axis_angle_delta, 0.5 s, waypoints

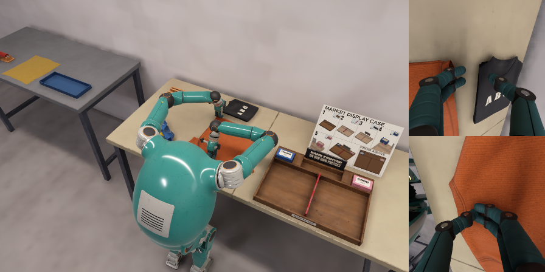R 307 -4 816, -31 -1 -95, 95 1 -31, 0, tips 0 -4 145, 12 3 145, -12 2 146. L 722 125 840, 50 0 -87, 87 0 50, 40, tips 0 29 145, 12 -28 147, -12 -28 147. Base. Camera -698 -549 2176, 61 35 -71, 49 -87 -1

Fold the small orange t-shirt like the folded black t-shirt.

right position: -1.2 0.2 -0.2; rotation: -0.01 1.00 0.02 0.5; thumb: 0.0 0.7 -0.3; index: 0.0 -0.4 -0.1; middle: 0.0 -0.6 -0.2
left position: 0.0 0.0 0.0; rotation: 0.61 0.68 0.40 0.4; gripper: 4.0; thumb: 0.0 0.0 0.0; index: 0.0 0.0 0.0; middle: 0.0 0.1 0.0
base: -0.1 0.0 0.0
